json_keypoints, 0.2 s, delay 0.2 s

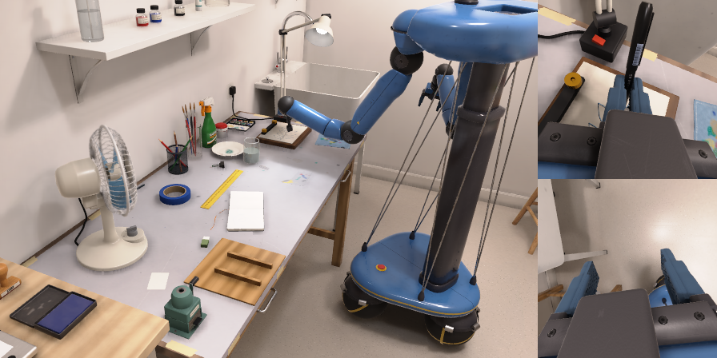R 364 -410 861, 36 -24 -90, -80 -57 -16, 80. L 668 244 851, 59 -60 -53, -71 -70 0, 9. Base. Camera -941 1589 1660, 70 -53 -48, -60 -80 2
{"right": {"points": [321.5, -380.8, 968.9, 404.6, -381.5, 869.0, 324.4, -438.7, 852.6]}, "left": {"points": [597.2, 315.9, 915.2, 658.0, 233.3, 851.3, 678.8, 253.8, 851.2]}, "base": [0.0, 0.0, 0.000]}

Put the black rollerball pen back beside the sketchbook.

{"right": {"points": [321.4, -380.7, 968.8, 404.5, -381.4, 868.9, 324.4, -438.7, 852.5]}, "left": {"points": [562.3, 360.1, 950.3, 622.0, 285.3, 877.1, 636.8, 299.0, 878.1]}}
